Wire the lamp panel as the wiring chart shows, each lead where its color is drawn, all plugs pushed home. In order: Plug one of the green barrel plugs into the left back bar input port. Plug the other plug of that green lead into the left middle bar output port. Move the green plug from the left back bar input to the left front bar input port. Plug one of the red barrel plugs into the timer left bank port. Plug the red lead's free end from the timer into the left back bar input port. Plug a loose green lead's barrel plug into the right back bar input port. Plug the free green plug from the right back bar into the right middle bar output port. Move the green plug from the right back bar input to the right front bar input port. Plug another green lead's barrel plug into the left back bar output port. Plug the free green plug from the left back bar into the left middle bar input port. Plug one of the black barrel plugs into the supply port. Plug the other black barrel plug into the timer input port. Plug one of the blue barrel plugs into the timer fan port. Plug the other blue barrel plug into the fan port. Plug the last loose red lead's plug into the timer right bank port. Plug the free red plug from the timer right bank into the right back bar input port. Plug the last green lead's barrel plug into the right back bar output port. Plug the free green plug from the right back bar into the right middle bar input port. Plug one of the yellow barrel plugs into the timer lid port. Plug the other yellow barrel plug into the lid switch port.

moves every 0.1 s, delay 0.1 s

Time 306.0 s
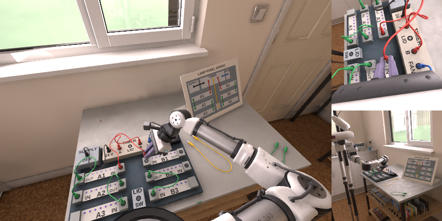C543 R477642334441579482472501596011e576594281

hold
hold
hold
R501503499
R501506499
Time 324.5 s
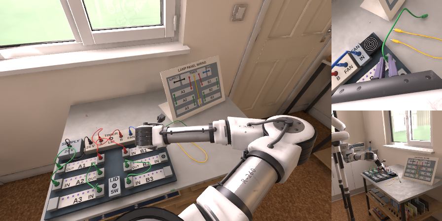C543 R490643357514582555597500476010e566568302

R501508499
R501507499
R501506499
R500506500
R500507500
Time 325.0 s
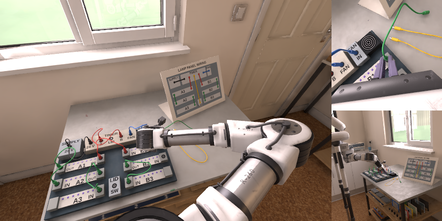C543 R491647356514582555597500476010e566570302

R500508500
R500508499
R500510499e499503502
R500511499
R500512499
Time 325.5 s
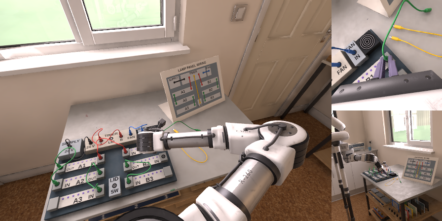C543 R491649357514581557597500476010e566573303

R500510500
hold
hold
R500505500
R500502500
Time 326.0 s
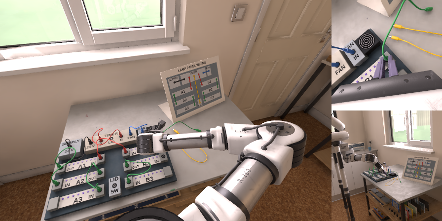C543 R491650357514581557597500476010e566573304

R500500500
R500499500
hold
hold
hold
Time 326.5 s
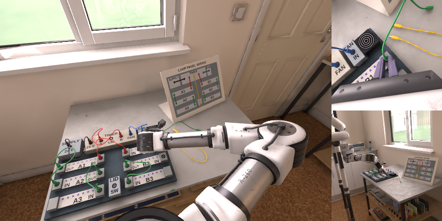C543 R491650356514582555597500476010e566573303

R500499499500500500516
hold
hold
hold
hold
